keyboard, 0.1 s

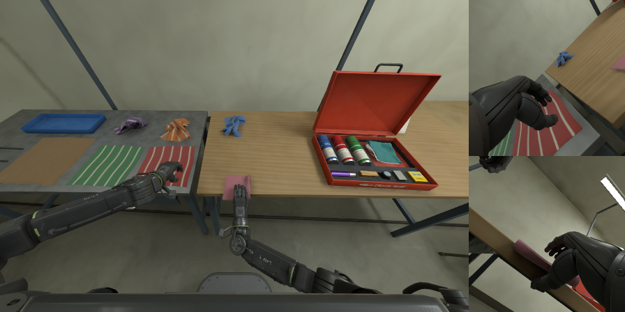R 12 633 333, -1 42 91, 0 -91 42, 56, tips 13 5 105, 18 74 105, 4 74 106, -10 74 102, -22 72 92. L -229 535 365, 6 94 33, -17 34 -92, 24, tips 12 -21 104, 18 -58 105, 3 -57 105, -10 -58 102, -23 -60 91. Base. Head 0 49. Camera 637, 0 75 66, 100 0 0

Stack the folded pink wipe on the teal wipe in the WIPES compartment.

R> r4 L> x1
